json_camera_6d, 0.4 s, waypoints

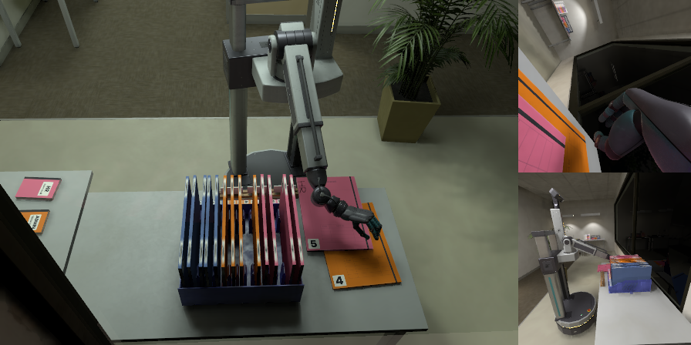R 404 227 1482, 42 89 18, 84 -31 -44, 19, tips 16 32 120, 21 66 122, 4 66 122, -12 69 120, -27 71 108. Base. Camera 1359, 3 -65 -76
{"arm": {"position": [0.404, 0.227, 1.482], "rotation": [0.342, -0.335, 0.878, 0.841, -0.308, -0.445], "gripper": 0.019, "thumb": [0.016, 0.032, 0.120], "index": [0.021, 0.066, 0.122], "middle": [0.004, 0.066, 0.122], "ring": [-0.012, 0.069, 0.120], "little": [-0.027, 0.071, 0.108]}, "base": [0.000, 0.000, 0.000]}

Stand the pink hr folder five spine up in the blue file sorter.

{"arm": {"position": [0.405, 0.227, 1.481], "rotation": [0.341, -0.333, 0.879, 0.841, -0.309, -0.443], "gripper": 0.025, "thumb": [0.015, 0.027, 0.122], "index": [0.021, 0.068, 0.123], "middle": [0.004, 0.068, 0.123], "ring": [-0.012, 0.068, 0.120], "little": [-0.027, 0.071, 0.107]}, "base": [0.000, 0.000, 0.000]}
